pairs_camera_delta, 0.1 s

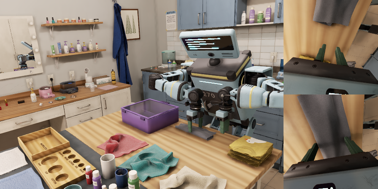R 330 204 1367, 5 96 26, 78 -21 59, 87. L 459 196 1233, 6 96 27, 76 -22 61, 32. Base. Camera 619, -7 -96 -27

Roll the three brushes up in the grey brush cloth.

R: position x=-8 y=+0 z=-6 rotation rx=+0.5 ry=+0.2 rz=-0.6 grip=-10 | L: position x=+0 y=+0 z=+0 | base forward=+0 left=+0 turn_left=+0.0
